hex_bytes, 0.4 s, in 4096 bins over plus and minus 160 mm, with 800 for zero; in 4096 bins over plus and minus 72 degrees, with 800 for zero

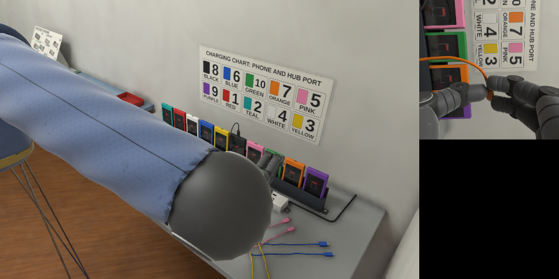R 215 599 786, 58 0 82, 7 -100 -6, 1, tips 0 -14 160, 15 5 160, -15 13 160. Base. Camera 1661, 0 54 84, 100 -1 0

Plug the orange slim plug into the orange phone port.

7A686F99D81C7A3C82FFF800800800800800800800800800800800800
